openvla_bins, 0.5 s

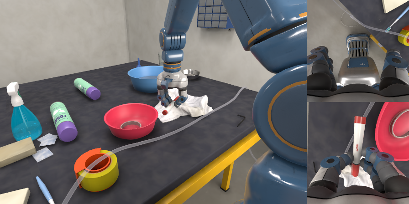R 68 -3 696, 4 91 42, -90 -15 42, 11, tips 0 -19 116, 15 15 118, -15 14 117. L -234 115 164, 3 90 42, 12 -43 90, 115, tips 0 72 116, 15 -71 117, -15 -71 117. Camera 423, -3 -90 -42

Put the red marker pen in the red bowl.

39 128 135 126 83 106 0 128 128 128 128 128 128 128 128 128 128 128 128 128 128 128 255 128 128 128 128 128 128 128 128 128
